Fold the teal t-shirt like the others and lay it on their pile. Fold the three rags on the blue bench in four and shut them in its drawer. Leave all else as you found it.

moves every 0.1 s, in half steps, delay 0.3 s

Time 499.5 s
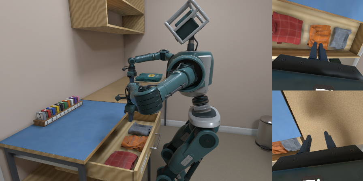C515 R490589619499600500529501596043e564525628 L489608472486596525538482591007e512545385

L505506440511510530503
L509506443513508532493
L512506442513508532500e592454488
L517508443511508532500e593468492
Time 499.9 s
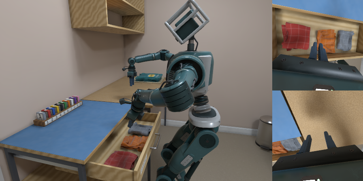C515 R490589619499600500529501596043e564525628 L489609458468589534547484587007e534537373

L522508446511508532500e597486497
L526508453512510528500e601506502
L519506474508508519500e568512503
L508504491e520506503
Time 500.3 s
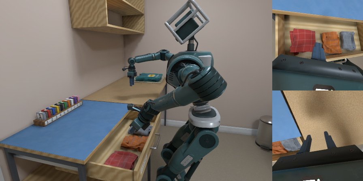C515 R490590619499600500529501596043e564525628 L492611445451576543556489582000e554527369

L500502500500500500500e490494501
Le484490501
hold
L500500500e489490499
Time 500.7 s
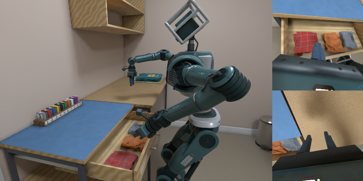C515 R490589619499600500529501596043e564525628 L496612438444566550561493579000e568528369

Le485490500
hold
Le487490500
hold
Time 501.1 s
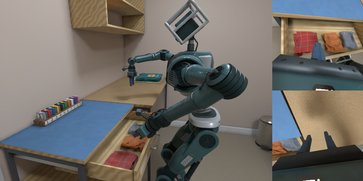C515 R490589619499600500529500596043e564525628 L496612438444566550561493579000e565526369

Le484486501
hold
L502500499e482488503
Le480482502
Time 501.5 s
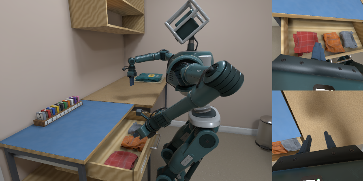C515 R490589619499600500529500596043e564524628 L495612438444566550561493579000e563524369

hold
Le480484502
L500500500498500501500
L500502500e470482505
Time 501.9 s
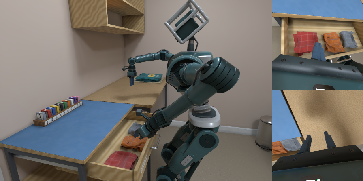C515 R490589619499600500529500596043e564525628 L496612438444566550561493579000e559521370

Le470480505
Le471482506
Le474484505
Le473482506
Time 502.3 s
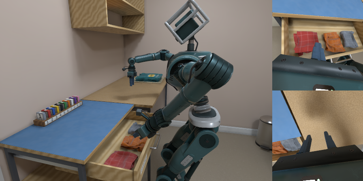C515 R490589619499600500529500596043e564525628 L496612438444566549561493579000e555518370

Le471484508
Le471484508
Le468486511
L503502495501500502500e474488510
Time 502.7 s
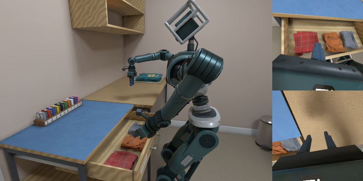C515 R490589619499600500529500596043e564525628 L496612438444566550561493579000e548515372

L515508481504504513500e485500504
L531514470507506523500e489510497
L551520468508506521500
L560526470506506515500
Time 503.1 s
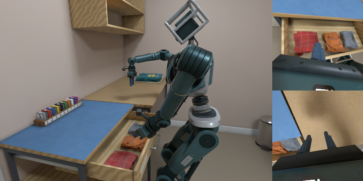C515 R490589619499600500529500596043e564525628 L496613438443566550561493579000e542512374

L561532472506504513500
L557540475503504512500
L547552484502502508500
L532560495
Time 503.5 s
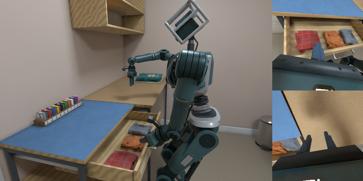C515 R490589619499600500529501596043e564525628 L505617432437555555565498576000e540516373

L514560504
L498554509
L486542508
L484528509
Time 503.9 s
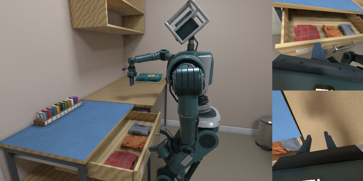C515 R490589619499600500529501596043e564525628 L516627428435550558567500575000e538529372

L489514505
hold
hold
hold
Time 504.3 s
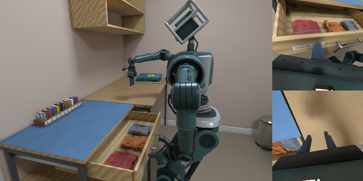C515 R490589619499600500529500596043e564525628 L514636430435550558567500575000e537538372

L494500502
L488500503
L485498504
L487498504
L487500504
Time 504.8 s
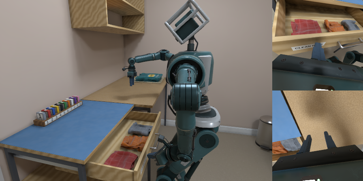C515 R490589619499600500529500596043e564525628 L513637431435550558566500575000e537539372

L487500504
L487500504
L487500504501500502500
hold
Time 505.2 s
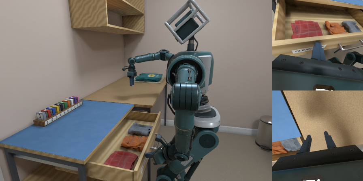C515 R490589619499600500529500596043e564525628 L511636431436550558566500575000e537539372

hold
L481500506
L475500507501500502500
L467500509
L464500511
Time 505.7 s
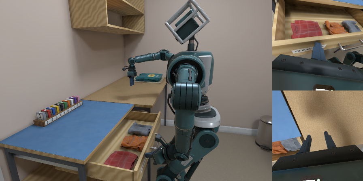C515 R490589619499600500529500596043e564525628 L511636431436551558567500574000e537538372

L460500512
L456500515
L454500515
L454500513
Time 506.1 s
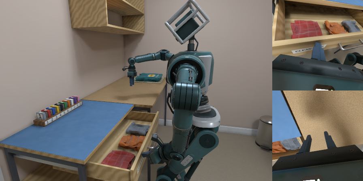C515 R490589619499600500529500596043e564525628 L506636433436550558567500574000e537538372

L456500513
L454500513
L454500513
L454500513
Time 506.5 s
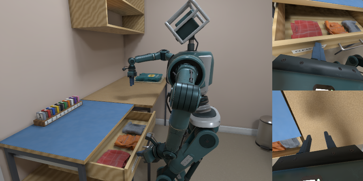C515 R490589619499600500529500596043e564525628 L499636435436551558567500574000e536539372

L456500513
L456500513
L456500513
L454500513
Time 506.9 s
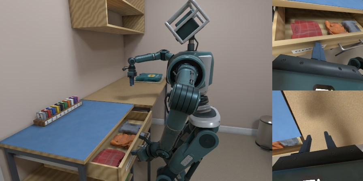C515 R490589619499600500529500596043e564525628 L492636437436551558567500574000e536540372

L454500513
L454500513
L456500513
L456500513
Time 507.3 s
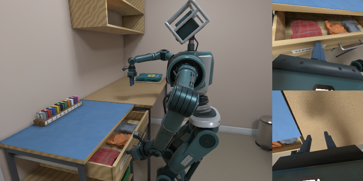C515 R490589619499600500529500596043e564525628 L485636439436551558567500574000e535542373

L456502513501500504500
L454502513
L454502513
L456502513
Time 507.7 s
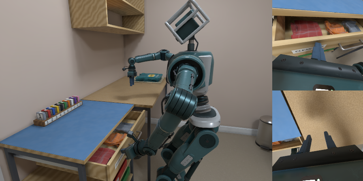C515 R490589619499600500529500596043e564525628 L478636441436550558567500574000e534545373

L456502513
L458502512
L458502512
L462502511
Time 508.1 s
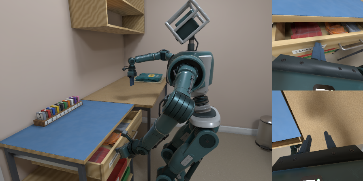C515 R490589619499600500529500596043e564525628 L471636443435549558567500574000e532548374

L467502509
L475502507
L481502506
hold
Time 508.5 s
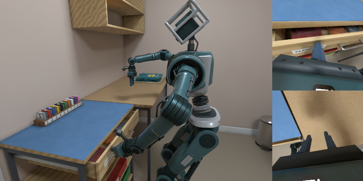C515 R490589619499600500529500596043e564525628 L465636445435549558567500574000e531551375

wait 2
L486502502
L482502503
L478502504
L476502505
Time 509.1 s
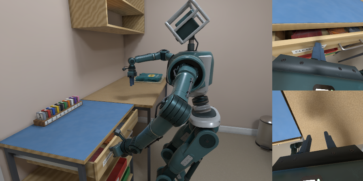C515 R490589619499600500529501596043e564525628 L463636446435549558567500574000e530551376

L476502505
L478502504
L478502504
L476502505
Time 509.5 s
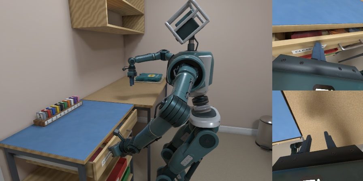C515 R490589619499600500529501596043e564525628 L461636446435549558567500574000e530552376

L476502505500498500500
L476502505
L478502504
L478502504
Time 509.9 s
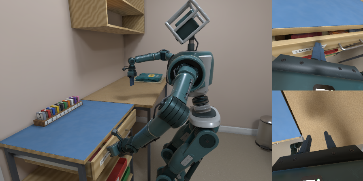C515 R490589619499600500529501596043e564525628 L459636447435549558567500574000e529553377

L476502505
L476502505
L476502505
L478502504
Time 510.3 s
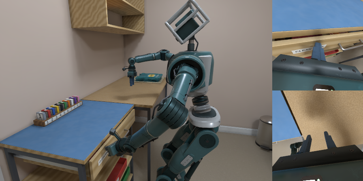C515 R490589619499600500529501596043e564525628 L457636448435550558567500574000e528554377

L478502504
L476502505e488506508
L476502505
L476502505
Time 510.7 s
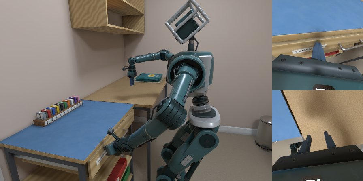C515 R490589619499600500529501596043e564525628 L454636449435550558567500574000e527556378

L478502504
L474502503500498500500
L468502505
L498502499500500500500
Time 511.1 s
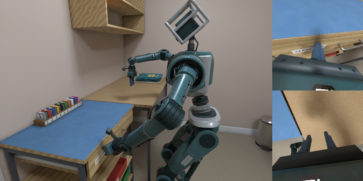C515 R490589619499600500529501596043e564525628 L453636449435550558567500574000e526556379

hold
hold
hold
hold
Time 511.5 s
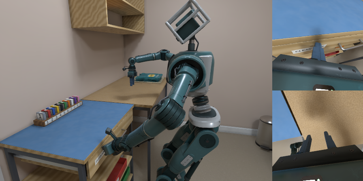C515 R490589619499600500529501596043e564525628 L453636449436550558567500574000e526556379

hold
L507500496500498500510
L521500492
L538498487500498500500
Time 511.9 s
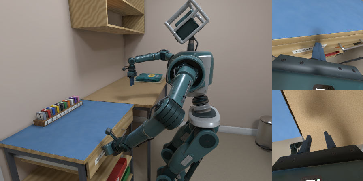C515 R490589619499600500529500596043e564525628 L452636449436550558567500574000e526556379

L549496482500498500514
L556492477
L559488474500500500516
L561480472
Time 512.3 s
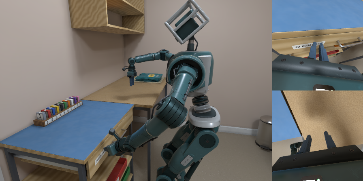C515 R490589619499600500529500596043e564525628 L458636447435550557566500575014e528554377

L556474471500500500514
L550472473
L545474475500500500507
L533478478
